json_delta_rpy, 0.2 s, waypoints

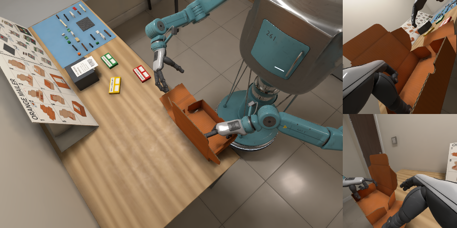R 490 -205 147, -18 75 -64, 96 28 6, 96, tips 15 -12 123, 21 106 124, 4 107 126. L 505 71 56, 31 -16 -94, -81 47 -34, 72, tips 13 13 122, 21 -42 63, 4 -106 125. Base. Camera 801 225 892, -24 -38 -89, -77 63 -6

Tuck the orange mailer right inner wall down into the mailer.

{"right": {"position": {"x": 8.4, "y": -7.7, "z": -5.5}, "rotation": {"roll": 6.7, "pitch": 0.5, "yaw": -1.0}, "thumb": {"thumb_x": 0.1, "thumb_y": 0.1, "thumb_z": 0.0}, "index": {"index_x": -0.1, "index_y": -0.5, "index_z": -0.3}, "middle": {"middle_x": 0.0, "middle_y": 0.0, "middle_z": 0.1}}, "left": {"position": {"x": 0.5, "y": -5.4, "z": -10.4}, "rotation": {"roll": 2.0, "pitch": 4.7, "yaw": -7.4}, "thumb": {"thumb_x": -0.2, "thumb_y": -0.4, "thumb_z": 0.1}, "index": {"index_x": 0.0, "index_y": 0.0, "index_z": 0.1}, "middle": {"middle_x": 0.0, "middle_y": -0.5, "middle_z": 0.1}}, "base": {"forward": -0.1, "left": 0.0, "turn_left": 0.0}}
